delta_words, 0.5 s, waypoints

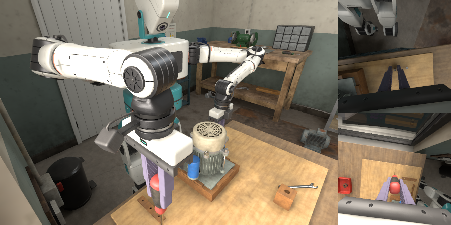R -28 337 255, 0 100 0, -71 0 71, 28. L 227 561 748, 0 100 0, 71 0 71, 18. Base. Camera 597, -1 49 87, 100 2 0

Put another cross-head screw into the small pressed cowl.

R up 1 close 28 L down 3 tipaway 0 close 18 B500500500
